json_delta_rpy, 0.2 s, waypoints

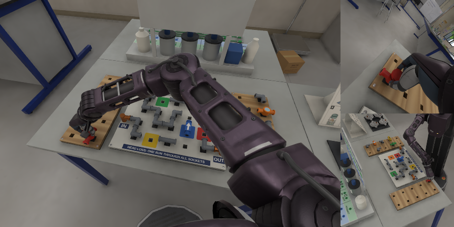R 500 179 54, 0 0 -100, 50 87 0, 13, tips 13 20 104, 13 54 105, 5 37 60, -8 33 54, -18 33 48. Base. Head -18 53. Camera 123 -24 559, 58 -19 -79, -31 -95 0

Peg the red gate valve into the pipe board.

{"arm": {"position": {"x": 0.1, "y": -0.2, "z": 22.5}, "rotation": {"roll": -0.1, "pitch": 0.0, "yaw": 0.0}, "grip": 0.00, "thumb": {"thumb_x": 0.2, "thumb_y": 3.5, "thumb_z": -0.7}, "index": {"index_x": 0.5, "index_y": -4.2, "index_z": -1.1}, "middle": {"middle_x": 0.0, "middle_y": 0.0, "middle_z": -2.0}, "ring": {"ring_x": 0.0, "ring_y": 0.0, "ring_z": -1.3}, "little": {"little_x": 0.9, "little_y": 1.0, "little_z": -1.5}}}
